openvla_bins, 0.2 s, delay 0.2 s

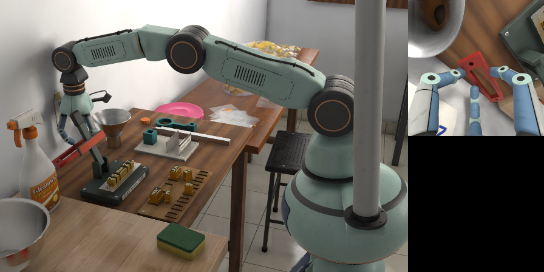R -359 10 1465, 1 89 45, -9 45 -89, 44, tips 0 -30 145, 29 19 146, -23 10 145. Base. Camera 764, 0 -89 -46

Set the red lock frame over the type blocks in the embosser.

128 127 127 128 128 128 52 128 128 128 128 128 128 129 129 128 128 128 128
